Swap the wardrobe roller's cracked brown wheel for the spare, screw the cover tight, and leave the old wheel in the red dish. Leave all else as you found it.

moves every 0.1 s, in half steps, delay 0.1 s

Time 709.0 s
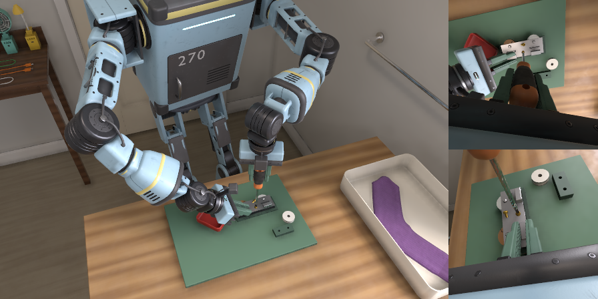C546 R514725404572565525533500405010e420635400 L520691408500600500600500492031e563631471

L500506500
hold
hold
L500506500500452500500
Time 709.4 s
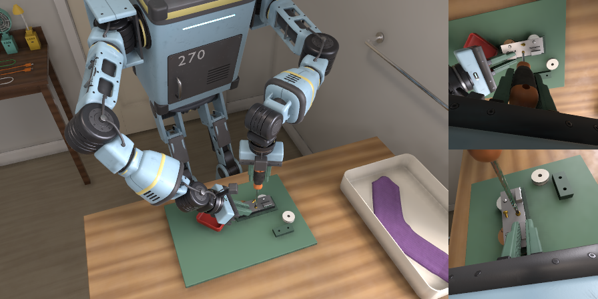C546 R514725404572565525533500405010e420635400 L520691408500600501600500492031e563631471

L502504501500402500500
L502504501500382500500e503518503
L502502501498384499500
L501502503499384497500
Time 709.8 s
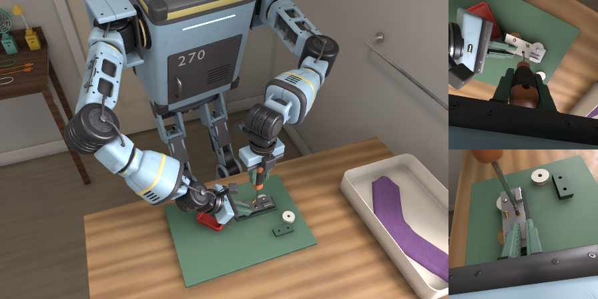C546 R514725404572565525533500405010e420635400 L520691408500600501583500556031e563633471

L502502501501384498500
L502502501500384500500
L499502502501384498500
L499502502499386497500
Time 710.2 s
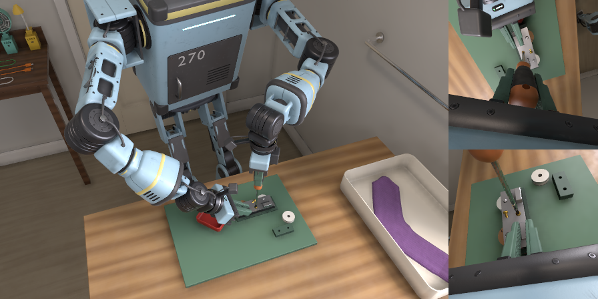C546 R514725405572565525533500405010e420635400 L520691408500600501501499600031e563635472

L499502502499386497500
L499502502500386500500
L499502502500386500500
L499502502501384498500
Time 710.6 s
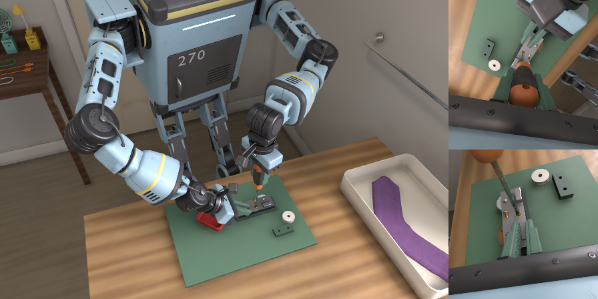C546 R514725405572565525533500405010e420635400 L520691408500600500426500567031e563637472

L497502501501382498500e494520504
L497502501501380498500
L498502499501380498500
L498502499501380498500
